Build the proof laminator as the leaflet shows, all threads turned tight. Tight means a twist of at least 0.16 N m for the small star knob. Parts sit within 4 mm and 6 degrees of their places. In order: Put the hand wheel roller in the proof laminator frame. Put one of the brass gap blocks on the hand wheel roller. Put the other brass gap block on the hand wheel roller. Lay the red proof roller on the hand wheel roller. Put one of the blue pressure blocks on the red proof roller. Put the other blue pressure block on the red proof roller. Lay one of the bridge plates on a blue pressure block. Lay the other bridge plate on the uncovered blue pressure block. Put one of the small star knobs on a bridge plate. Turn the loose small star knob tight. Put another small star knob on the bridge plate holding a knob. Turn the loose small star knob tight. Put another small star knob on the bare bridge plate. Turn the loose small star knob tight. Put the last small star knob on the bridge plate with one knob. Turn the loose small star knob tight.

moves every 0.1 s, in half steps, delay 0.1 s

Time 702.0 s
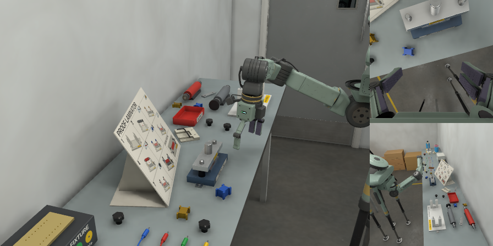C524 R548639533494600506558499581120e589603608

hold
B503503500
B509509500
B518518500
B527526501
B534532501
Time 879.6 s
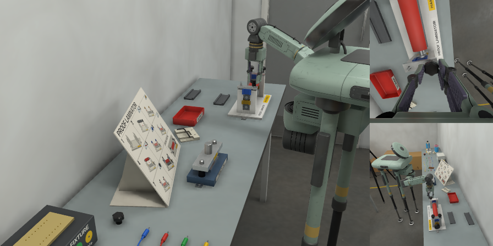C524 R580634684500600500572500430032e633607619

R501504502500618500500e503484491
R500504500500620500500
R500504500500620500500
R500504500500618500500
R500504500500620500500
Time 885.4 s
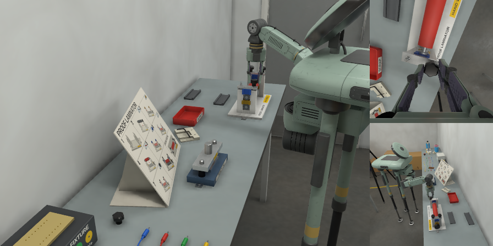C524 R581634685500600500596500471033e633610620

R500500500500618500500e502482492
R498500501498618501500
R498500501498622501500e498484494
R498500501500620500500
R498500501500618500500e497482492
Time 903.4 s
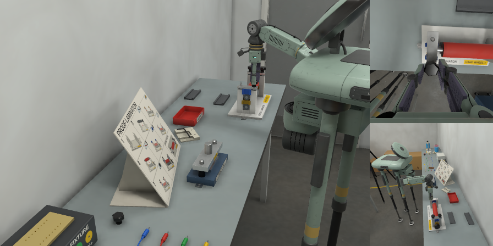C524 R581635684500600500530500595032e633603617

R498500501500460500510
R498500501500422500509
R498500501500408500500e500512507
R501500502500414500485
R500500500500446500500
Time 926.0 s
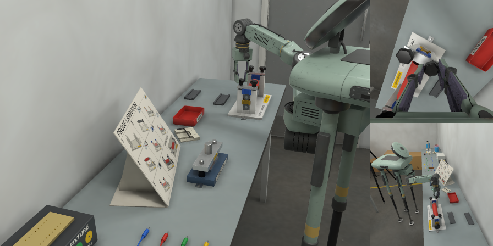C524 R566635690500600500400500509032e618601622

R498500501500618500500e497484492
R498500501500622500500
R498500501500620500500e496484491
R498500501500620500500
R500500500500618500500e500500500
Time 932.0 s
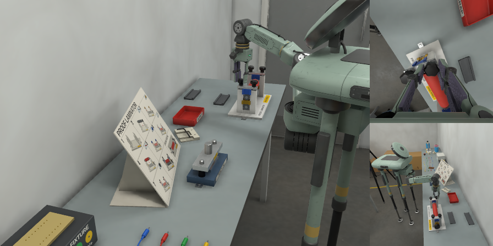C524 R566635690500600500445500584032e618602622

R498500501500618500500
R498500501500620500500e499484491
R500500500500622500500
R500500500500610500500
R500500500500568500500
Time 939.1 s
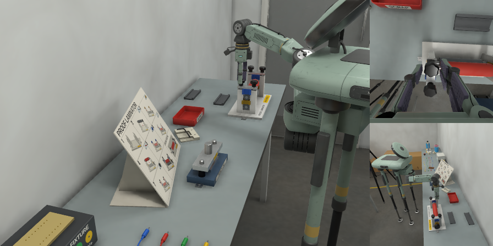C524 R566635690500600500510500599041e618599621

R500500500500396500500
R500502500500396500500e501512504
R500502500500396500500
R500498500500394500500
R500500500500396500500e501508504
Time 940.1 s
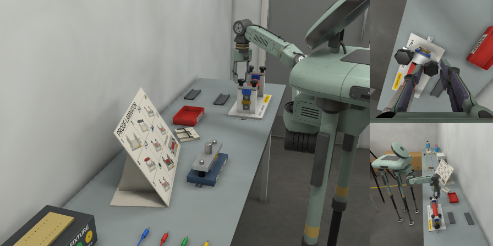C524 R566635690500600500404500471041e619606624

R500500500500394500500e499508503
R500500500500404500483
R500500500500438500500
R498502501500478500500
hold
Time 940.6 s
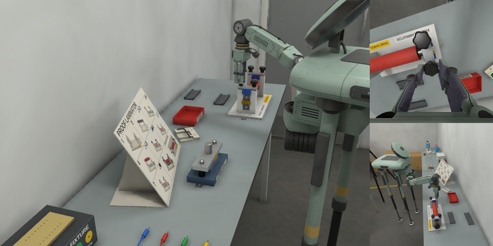C524 R566635690500600500443500418033e618608625

hold
hold
R499500498500508500500
R499500498500544500500e502492496
R499500498500582500500
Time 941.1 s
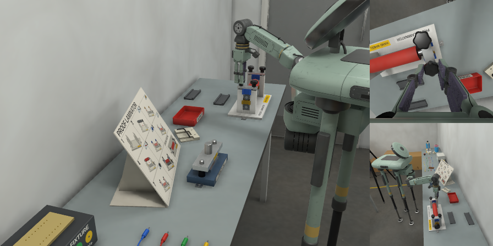C524 R566635690500600500433500426032e618607624

R499500498500600500500
R497500499500606500500e499490496
R497500499500606500500
R497500499500606500500e500486493
R497500499500604500500
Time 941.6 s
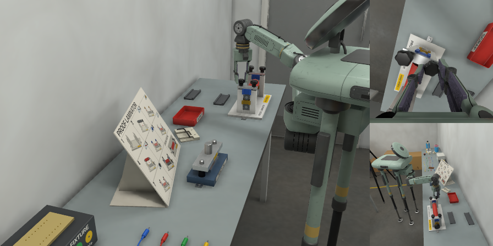C524 R566635690500600500401500513032e619604623

R498500501500604500500
R498500501500606500500e498486494
R497500499500606500500
R497500499500604500500
R498500501500604500500e495486493
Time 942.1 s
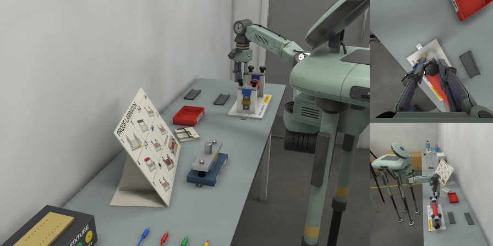C524 R566635690500600500456500590032e619602622

R498500501500590500500
R498500501500576500500
R498500501500574500500e497488495
R498500501500566500500
R498500501500542500500
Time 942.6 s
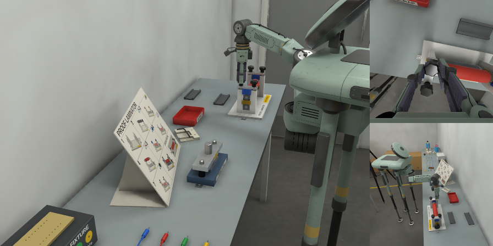C524 R566635690500600500526500597032e618599620

hold
hold
hold
R500500500498504501511
hold
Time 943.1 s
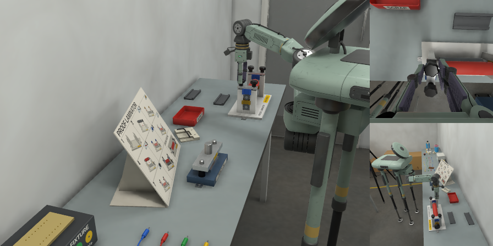C524 R566635690500600500532500595034e618599620

hold
hold
hold
Re503512505
Re505522511
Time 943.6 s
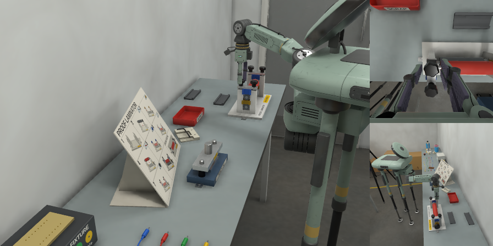C524 R566635690500600500533500594044e618600621

R500496500502500499500e506522508
R500480500503500501500e499512506
R502466499511498502500
R504468495528492505500e552492481
R508472487542486505500e587510475
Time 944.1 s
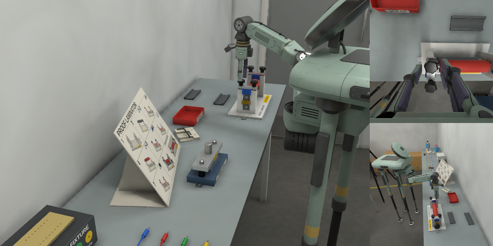C524 R566630689498599511531491595044e624601620

R515472475546476503500e597528475
R521472464543466499500e596524466
R527478455532458493500e581512459
R530486448520454484537
R529490444513450477500
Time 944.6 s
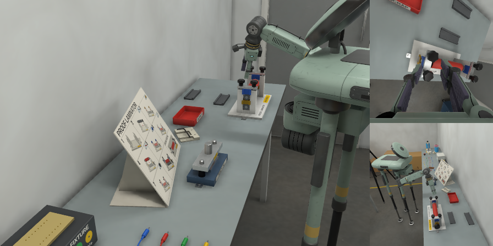C524 R572623679492590542498458591044e647606611

R531492442509450474500
R533492439506452474500
R533492441506456477500e540502466
R528492449505468482500e533498467
R520494462504480488500
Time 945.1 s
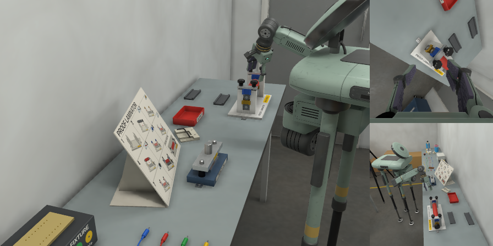C524 R581620664493588548454455577080e658607601

R509498482
hold
R500500500499500498500
hold
hold
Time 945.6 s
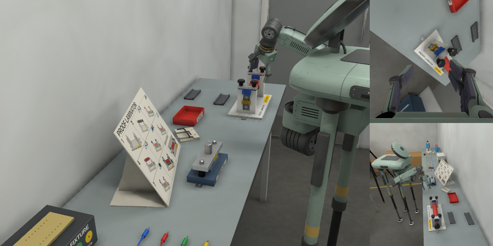C524 R582620661494587548450456574081e660608600

hold
hold
hold
hold
hold
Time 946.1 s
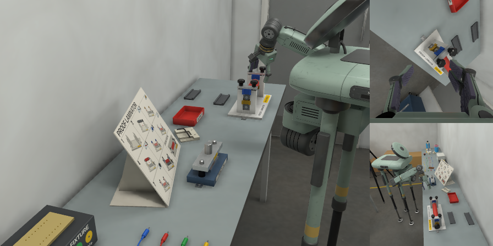C524 R582620661494588548450456574081e660607600

hold
hold
hold
hold
hold
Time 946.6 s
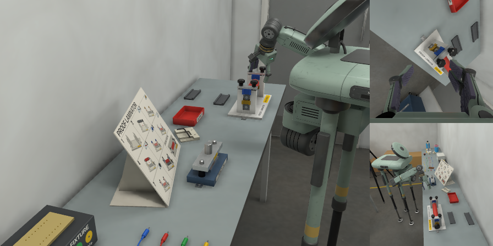C524 R582620661494588548450456574081e660607600

done
